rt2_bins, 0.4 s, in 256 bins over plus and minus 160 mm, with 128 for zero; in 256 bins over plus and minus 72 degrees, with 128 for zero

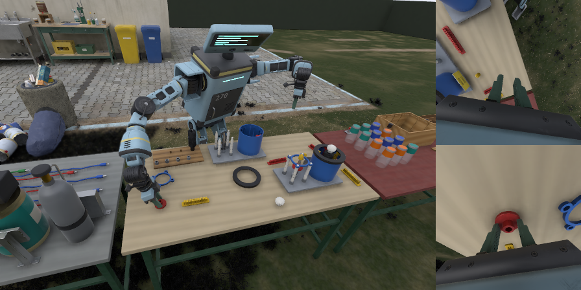R 387 -657 23, 16 31 -94, -89 45 0, 36. L 408 313 271, 0 0 -100, -51 86 0, 23. Base. Camera 1024 -860 833, -61 53 -59, 63 78 4

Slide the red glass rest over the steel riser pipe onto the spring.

0 128 129 133 128 128 129 216 128 128 128 128 128 128 202 128 128 128
